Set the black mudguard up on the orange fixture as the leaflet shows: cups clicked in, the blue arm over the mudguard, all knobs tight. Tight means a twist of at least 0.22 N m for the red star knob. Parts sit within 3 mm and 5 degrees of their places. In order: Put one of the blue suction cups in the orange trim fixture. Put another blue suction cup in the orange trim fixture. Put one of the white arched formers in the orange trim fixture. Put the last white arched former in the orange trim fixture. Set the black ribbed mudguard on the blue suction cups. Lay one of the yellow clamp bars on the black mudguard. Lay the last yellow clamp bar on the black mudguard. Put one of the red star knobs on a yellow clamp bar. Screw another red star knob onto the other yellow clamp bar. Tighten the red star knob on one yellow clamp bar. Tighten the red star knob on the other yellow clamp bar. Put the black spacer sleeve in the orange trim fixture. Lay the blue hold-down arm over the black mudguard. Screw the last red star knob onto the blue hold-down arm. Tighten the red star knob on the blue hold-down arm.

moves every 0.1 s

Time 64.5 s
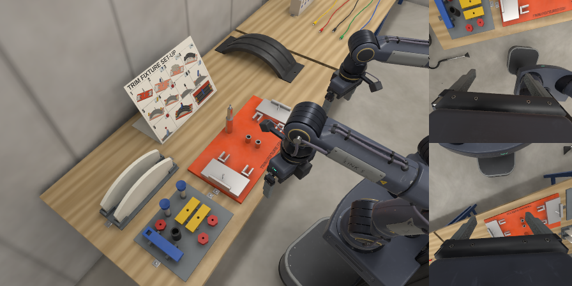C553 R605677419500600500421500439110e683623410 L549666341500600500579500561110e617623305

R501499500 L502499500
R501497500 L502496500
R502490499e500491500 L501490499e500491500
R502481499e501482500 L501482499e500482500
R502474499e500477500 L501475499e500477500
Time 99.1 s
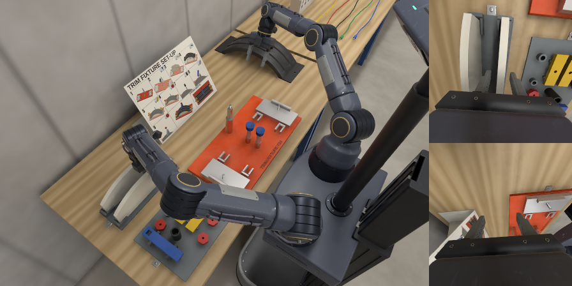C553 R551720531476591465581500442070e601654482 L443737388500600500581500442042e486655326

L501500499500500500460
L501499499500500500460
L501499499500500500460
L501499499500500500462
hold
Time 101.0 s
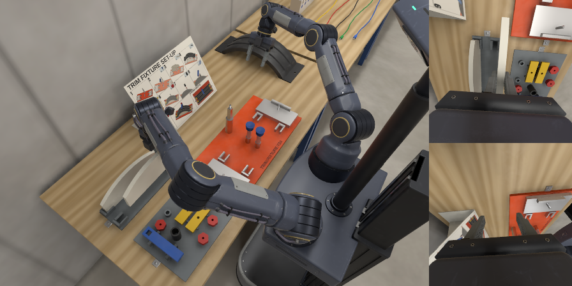C553 R551720531476591465581500442070e601654482 L459712395500600500581500442015e494641326

L558475524e513483509
L560482524
L561488523
L561493522
L562495522
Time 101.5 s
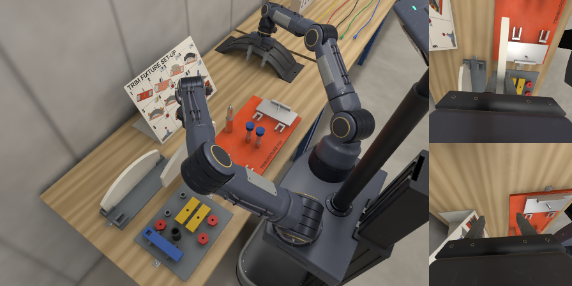C553 R551720531476591465581500442070e601654482 L491704409500600500581500442015e502632332

L560496525
L558497531e506500534
L552498539e505506543
L546500546e507510551
L541501549e512513555
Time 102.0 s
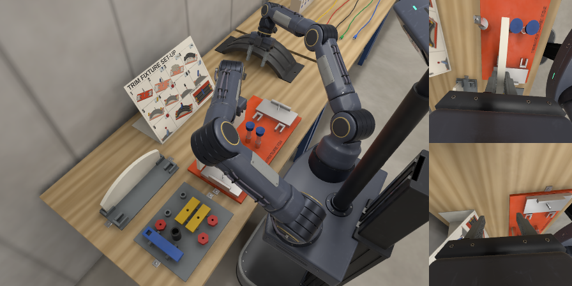C553 R551720531476591465581500442070e601654482 L519703427500600500581500442015e506632351

L540502552e517515557
L536506549e519517553
L533513544e520520549
L524524533
L515532520
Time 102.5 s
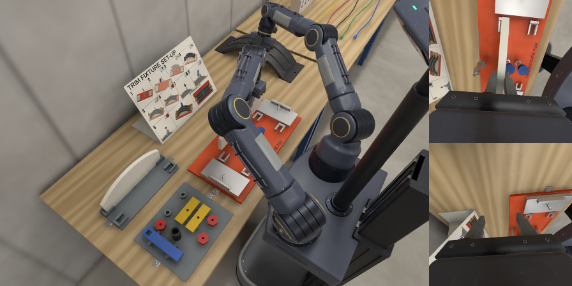C553 R551720531476591465581500442070e601654482 L537710452500600499581500442015e515641377

L507536509
L502533502
L499525499
L499513498
L500505498
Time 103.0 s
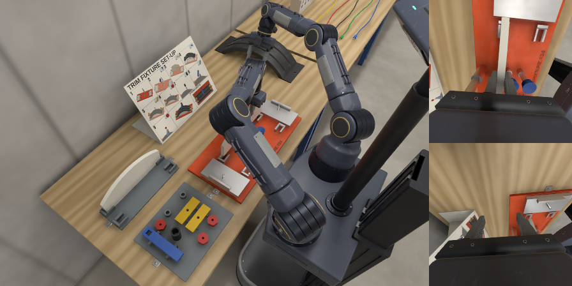C553 R551720531476591465581500442070e601654482 L539725455500600500581500442015e515648382

hold
hold
hold
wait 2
L499497497
hold
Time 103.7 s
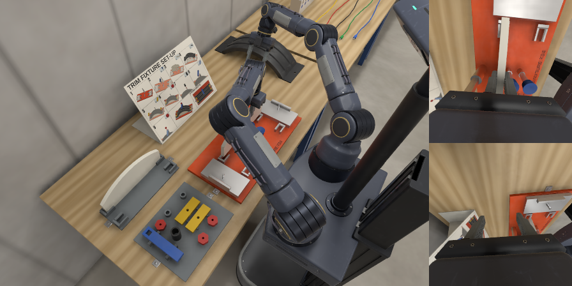C553 R551720531476591465581500442070e601654482 L539726454500600500581500442015e515648382

hold
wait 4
L500502498498500501500
L500506498497499502500
L501508498497500503500
L501507499498500502500
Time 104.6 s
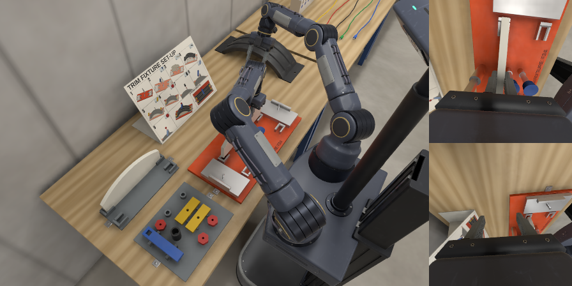C553 R551720531476591465581500442070e601654482 L539728454498600497581500442015e516649384

L500506499498500501500
L500504499
L502501500
L504500502
L503501502
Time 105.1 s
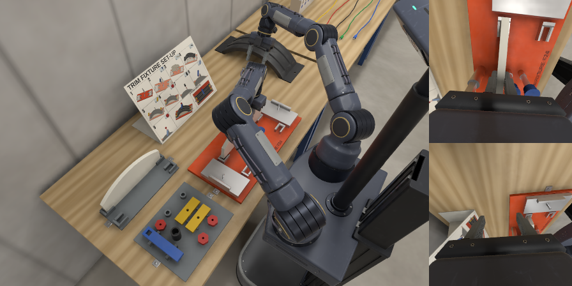C553 R551720531476591465581500442070e601654482 L540731455497600496581500442015e517650386

L501503500500500500500
L500504499502500499500
L500505498
L499505497503500498500
L499504496503500498500
